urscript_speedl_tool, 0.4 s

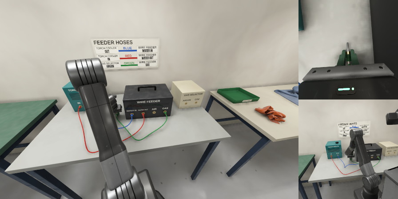R -281 585 659, -4 91 42, 99 0 11, 15. Base. Camera 600, 0 55 83, 100 0 0

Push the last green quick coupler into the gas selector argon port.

speedl(in_tool([-0.001, 0.000, 0.001, 0.00, 0.00, 0.00]), a=5)
rq_move(193)
set_base([0.000, 0.000, 0.000])
